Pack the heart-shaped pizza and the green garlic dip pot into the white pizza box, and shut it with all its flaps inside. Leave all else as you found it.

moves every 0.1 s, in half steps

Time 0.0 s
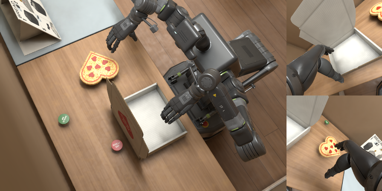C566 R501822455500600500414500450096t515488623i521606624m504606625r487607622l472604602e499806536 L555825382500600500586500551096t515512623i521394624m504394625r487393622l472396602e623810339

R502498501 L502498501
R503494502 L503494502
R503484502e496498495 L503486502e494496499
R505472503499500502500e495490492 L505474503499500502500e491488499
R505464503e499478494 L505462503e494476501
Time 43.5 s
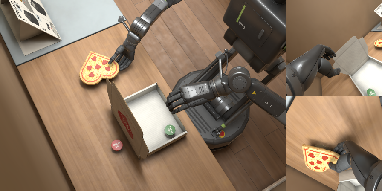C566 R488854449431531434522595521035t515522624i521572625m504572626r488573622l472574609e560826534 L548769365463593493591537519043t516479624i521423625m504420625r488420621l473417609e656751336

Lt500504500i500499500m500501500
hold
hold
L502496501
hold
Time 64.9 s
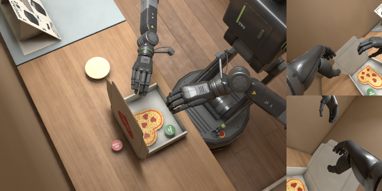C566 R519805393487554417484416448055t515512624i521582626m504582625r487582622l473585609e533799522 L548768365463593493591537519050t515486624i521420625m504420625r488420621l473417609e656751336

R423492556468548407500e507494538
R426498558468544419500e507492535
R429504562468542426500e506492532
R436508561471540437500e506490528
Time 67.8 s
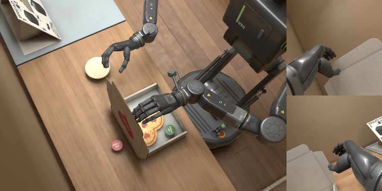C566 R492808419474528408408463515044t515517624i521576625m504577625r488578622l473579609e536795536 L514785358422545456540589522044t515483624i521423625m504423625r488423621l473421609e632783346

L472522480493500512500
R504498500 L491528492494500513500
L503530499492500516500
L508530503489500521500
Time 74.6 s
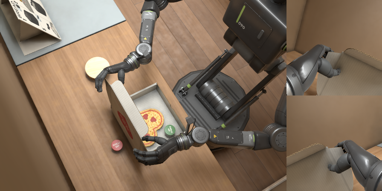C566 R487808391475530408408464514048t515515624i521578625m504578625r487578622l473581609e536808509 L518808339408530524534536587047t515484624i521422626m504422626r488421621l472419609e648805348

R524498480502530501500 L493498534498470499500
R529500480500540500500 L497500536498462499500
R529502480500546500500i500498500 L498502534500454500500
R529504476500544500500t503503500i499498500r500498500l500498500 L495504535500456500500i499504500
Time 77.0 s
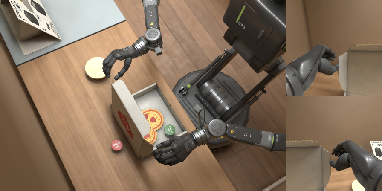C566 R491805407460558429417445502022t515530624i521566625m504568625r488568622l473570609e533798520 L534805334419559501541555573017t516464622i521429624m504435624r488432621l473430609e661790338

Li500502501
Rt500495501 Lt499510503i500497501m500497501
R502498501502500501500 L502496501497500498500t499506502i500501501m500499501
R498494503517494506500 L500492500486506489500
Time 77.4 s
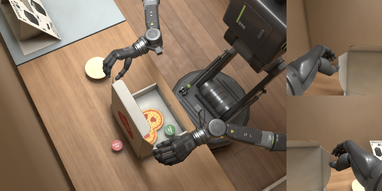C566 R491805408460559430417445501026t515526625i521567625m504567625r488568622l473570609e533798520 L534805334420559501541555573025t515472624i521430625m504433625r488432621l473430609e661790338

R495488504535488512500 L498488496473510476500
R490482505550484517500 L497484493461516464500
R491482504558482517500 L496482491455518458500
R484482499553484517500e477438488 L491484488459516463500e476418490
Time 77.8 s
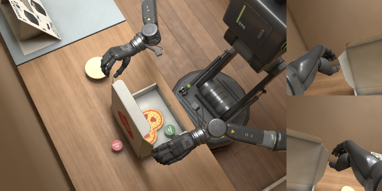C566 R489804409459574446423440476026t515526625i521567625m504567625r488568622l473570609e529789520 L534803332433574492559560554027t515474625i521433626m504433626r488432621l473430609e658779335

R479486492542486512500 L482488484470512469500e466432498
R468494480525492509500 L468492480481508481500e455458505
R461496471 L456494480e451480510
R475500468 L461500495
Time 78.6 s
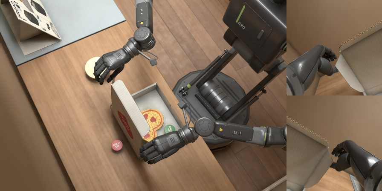C566 R485802400458581460429443459026t513526624i521567625m504567625r488568622l473570609e526783510 L524802332444581483571557541027t512474625i521433626m504433626r488432621l473430609e646770337

R538498481498496499500 L501498543502502501500t503500500
R530498486498486496500t503501500 L501498533504514500500t504499500
R522498488497474493500 L499500525508526498500t505499500
R517500492495462490500t504501500 L499500521511540497500t506499500
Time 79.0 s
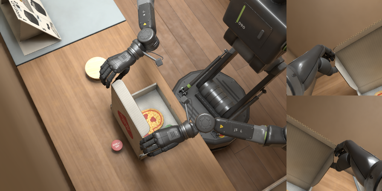C566 R490803397463582456432444453026t512526624i521567625m504567625r488568622l473570609e526783510 L524803339443582490575556536026t512474624i521433626m504433626r488432621l473430609e647769337

R514500492494454487500t505500500e497470536 L499500521513548498500
R517498496493456489500 L502500520513544501500t507500500
R523500500494464491500t507501500 L509500524511536502500i501500499
R540508511493476496500t509503500 L528506531508524503500t508498499
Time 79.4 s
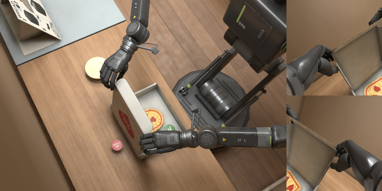C566 R493803396483582445444446437028t510524624i521567626m504567625r488568622l473570609e526778517 L525803342444582513583553517028t512476624i521432626m504433626r488432621l473430609e647757337

R556514523494484499500t510503500 L547514538504516505500
R573524531494490501500t510503500 L563524546501510506500t509496499
R576532533496492502500t511503500 L569530548500508507500t509497500
R575542535494492501500t511503500 L569540545500508507500t509497500
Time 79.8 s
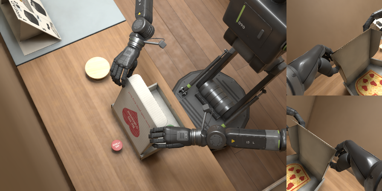C566 R505807402487580442450444434026t512526624i521567626m504567625r488568622l473570609e528782525 L536808349443580518582556511027t514475624i521432625m504433626r488432621l473430609e658765334

R570548534494492501500 L562546544501508506500
R565556531493492503500t510501501 L557554540501508506500t508497501
R561562531493492503500 L556560539501508506500
R554568527494492501500 L551566536500510507500
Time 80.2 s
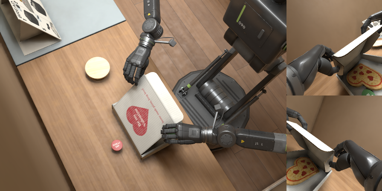C566 R517817409488578438455440434025t516527625i521567626m504567625r488568622l473570609e534792534 L548818356441578520581559507027t517474625i521432625m504433626r488432621l473430609e671779334

R549572523494492501500e535552527 L544570532502510508500t505497500
R542576519494492501500e538556522 L537574528502508508500
R537578516493492503500t506500500e545564519 L532576525501508506500
R530576512494494501500e546566512 L525572520501506506500t504497499
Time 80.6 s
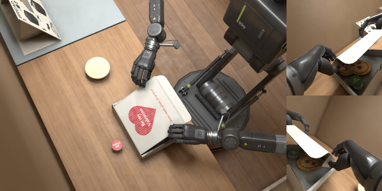C566 R525832413490575435460437433025t517527625i521567626m504567625r488568622l473570609e542802539 L556832361439576524578562502027t517474625i521432625m504433626r488432621l473430609e678792338

R524566508494496501500t505500500e542558508 L518562516501506506500
R514540504e529538502 L509538512t504497499
Rt504500500e514518500
Lt504496500
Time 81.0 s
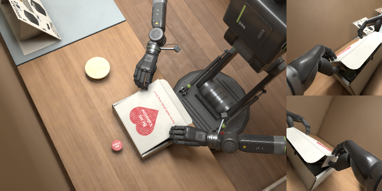C566 R528840415491574433462436434025t517527625i521567626m504567625r488568622l473570609e547809540 L558841362438574525577564500027t516475624i521432625m504432626r488432621l473430609e679798341

Rt503499500 Lm500500499
hold
R502500501t502499500 L505496496t504502499i500494500m500493499r500494500l500494500
R499500506 L515488479t504508499i500490500m500489500r500490500l500490500
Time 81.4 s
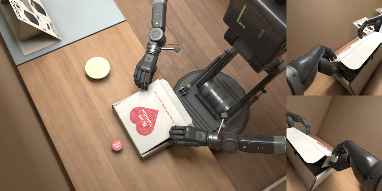C566 R528841415491574433462436434026t516526624i521567626m504567625r488568622l473570609e547809540 L558841362438574525577564500029t516475625i521431625m504431625r488431622l473429609e680798341

R498500511500500500500 L522468472t504510499m500491500
Rt502500500 L524438480t503508500
Rt499500500 L520418498499494497500t498504500
Rt497500500 L516412517497486493500t496500500
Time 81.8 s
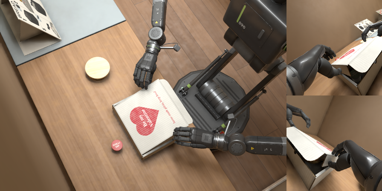C566 R527841416491574433462436434026t518526625i521568626m504567625r488568622l473570609e548809541 L562831358438574525577564501048t519485624i521422625m504422625r488422622l473420609e684789338

L509430539494474487500e518494502
Rt498500500 L502460558491462480500e494532510
L497484566489454476500e460558515
L496492568490452475500e426566517
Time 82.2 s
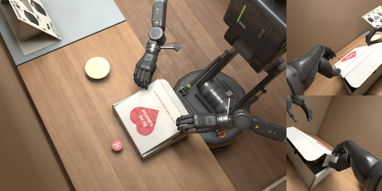C566 R527841416491574433462436434026t515526624i521568626m504567625r488568622l473570609e548809541 L563822368444582507582555516047t515484624i521422625m504422625r488422622l473420609e684793339

L494492567490450475500e396564520
L494494567490452475500e369560529
L492500566489458479500e364554540
R500500500 L489514564491470485500e383548548
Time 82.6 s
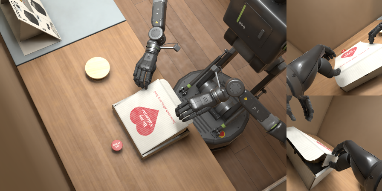C566 R527841416491574433462436434026t515526624i521568626m504567625r488568622l473570609e548809541 L563821380459590485581544540047t515484624i521422625m504422625r488422622l473420609e661805345

L483528562494482491500e413542549
L480538556495492497500e441538546
R494492506 L480542551e461534540
R485478517 L481538545496500502500e472528534
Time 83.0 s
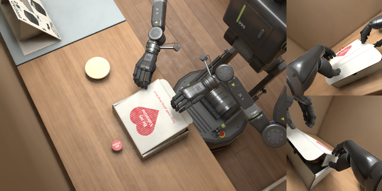C566 R527841416491574433462436434026t515526624i521568626m504567625r488568622l473570609e548809541 L559827391463591479579543545047t515484624i521422625m504422625r488422622l473420609e648813354

R472454515 L486526534e480520525
R463432498503500499500 L495512516
R455430470508502498500
R449450445519504500500e434430440
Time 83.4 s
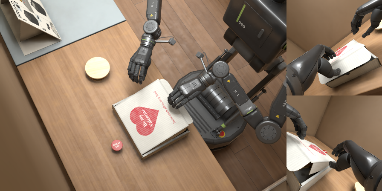C566 R519830416491575435461437433026t515526624i521567626m504567625r488568622l473570609e540797541 L557831395462590478578544544047t515484624i521422625m504422625r488422622l473420609e645816357

R444478430526506500500e440444415
R442492419533508499500e442442393
R437500412538510500500e446432375 L500498500
R437504404540510499500
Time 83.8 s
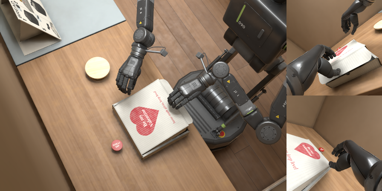C566 R507828402489587453457453423026t515526624i521567626m504567625r488568622l473570609e528785521 L557831395462590478578544544047t515484624i521422625m504422625r488422622l473420609e645816357

R437506404538510500500
R446512401533510499500
R457522395526508500500
R476534391
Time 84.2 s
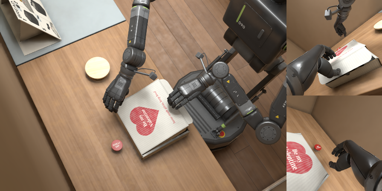C566 R495832383488596475452473417026t515526624i521567626m504567625r488568622l473570609e525775491 L557831395462590478578544544047t515484624i521422625m504422625r488422622l473420609e645816357

R490544395504502500500
R501558411e547534386
R503564434
R504572463
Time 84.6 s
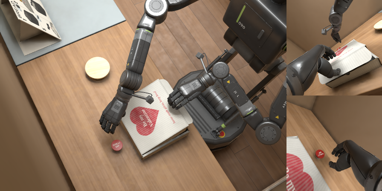C566 R493842365488597478451475416026t515526624i521567626m504567625r488568622l473570609e534780468 L557831395462590478578544544047t515484624i521422625m504422625r488422622l473420609e645816357

R508572486
R517554506
R522530514
R518510513499500502500
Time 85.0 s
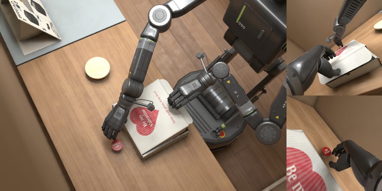C566 R496853364487597478451474416026t515526624i521567626m504567625r488568622l473570609e537786465 L557831395462590478578544544047t515484624i521422625m504422625r488422622l473420609e645816357

hold
hold
R503498499
hold
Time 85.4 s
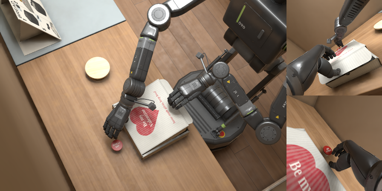C566 R497854364487597478451474417026t515526624i521567626m504567625r488568622l473570609e537787466 L557831395462590478578544544047t515484624i521422625m504422625r488422622l473420609e645816357

L502504501498500503500
L500516500497500508500
L497524498496500510500
L492526497495500508500
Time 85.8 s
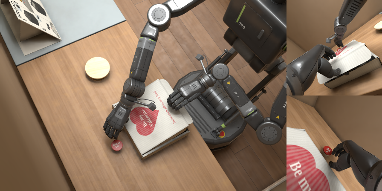C566 R497854364487597478451474416026t515526624i521567626m504567625r488568622l473570609e537787466 L557834395459588477576547544046t515484624i521422625m504422625r488422622l473420609e647817358

L487522494496500507500
L483520489497500505500
L478516486t500500501
L476512485
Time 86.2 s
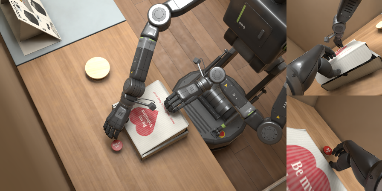C566 R497854364487597478451474417026t515527624i521567626m504567625r488568622l473570609e537787466 L554838393456586475575551543049t515486624i521422625m504422625r488422622l473420609e648818358

L473506483t500497501e488490497
L472500485500500500500
L476498485t501492500
Rt502495501 L486498492500500500500t502490500
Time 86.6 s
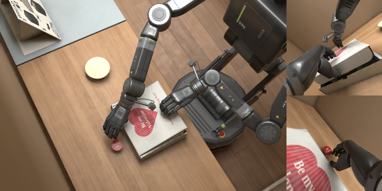C566 R496853364487597478452474416023t513530624i521567626m504567625r488568622l473570609e537787466 L549839390457587475575550543054t514492625i521422625m504422625r488422622l473420609e646817358

Rt503494501 Lt502488499
Lt502487499
Rt504493501 Lt502486499
Lt502485499
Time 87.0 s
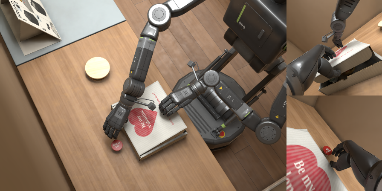C566 R496853364487597478452474416023t513529624i521567626m504567625r488568622l473570609e537787466 L549839390457587476576549543052t514489625i521422625m504422625r488422622l473420609e646817358

Rt505492501 Lt502485499
Lt503485499
Rt505491501 Lt503486499
L495502497500500500500t503486498
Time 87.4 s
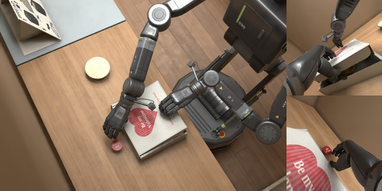C566 R496853364487597478452474416023t514529624i521567626m504567625r488568622l473570609e537787466 L549839390457587475576549543048t514485624i521422625m504422625r488422622l473420609e646817358

Rt505490501 L491510492503500495500
L487518490506502490500
Rt505490501 L489522491508500486500
Rt505489501 L495522497510500485500t502492500m500501501
